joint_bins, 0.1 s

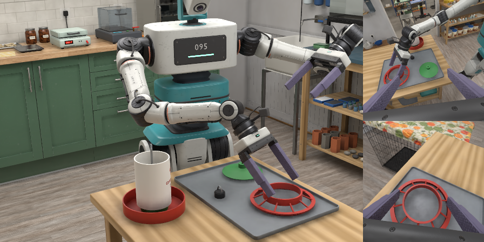R joints 62 9 -62 67 -139 58 21, 688 28 63, 59 34 -73, 51 -86 0, 128. L joints 54 59 -28 94 -62 90 -54, 466 222 266, 7 -80 -60, -100 -6 -4, 128. Torso joints 373. Base. Camera 1853 -680 708, -89 31 -32, 34 94 -3

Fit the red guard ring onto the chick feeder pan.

128 126 127 123 128 125 126 217 128 128 128 128 128 128 128 255 128 128 128 128
